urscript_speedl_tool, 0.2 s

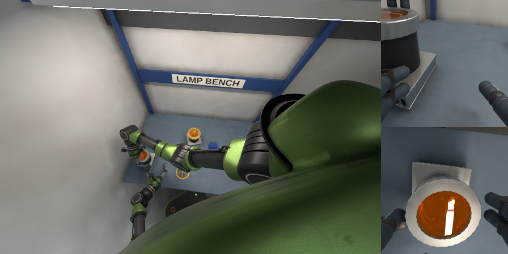R -330 835 290, -1 99 10, -4 -10 99, 98, tips 0 -58 145, 12 57 146, -12 57 146. L -235 898 236, -10 33 94, 100 4 9, 86, tips 0 52 146, 12 -51 146, -12 -51 146. Base. Camera 953, 0 85 53, 100 0 0

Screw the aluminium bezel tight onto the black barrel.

speedl(in_tool([0.002, -0.006, 0.000, 0.02, 0.12, -1.54]), a=5) # right
rq_move(57) # right
set_thumb([0.000, 0.000, 0.000]) # right
set_index([0.000, 0.000, 0.000]) # right
set_middle([0.000, 0.000, 0.000]) # right
speedl(in_tool([0.000, 0.000, 0.000, 0.00, 0.00, 0.00]), a=5) # left
rq_move(111) # left
set_thumb([0.000, 0.000, 0.000]) # left
set_index([0.000, 0.000, 0.000]) # left
set_middle([0.000, 0.000, 0.000]) # left
set_base([0.000, 0.000, 0.00])
